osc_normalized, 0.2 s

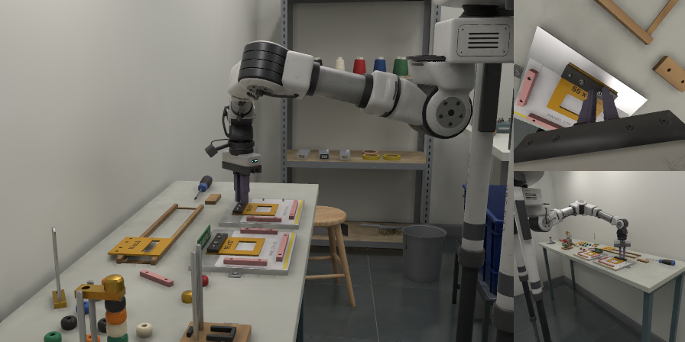R 687 -240 40, 0 0 -100, 74 -68 0, 13. Base. Camera 429 1196 425, 15 -97 -21, -99 -15 -1

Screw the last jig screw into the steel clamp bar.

[0.000, 0.000, 0.000, -0.009, -0.011, 0.677, 0.77, 0.000, 0.000, 0.000]
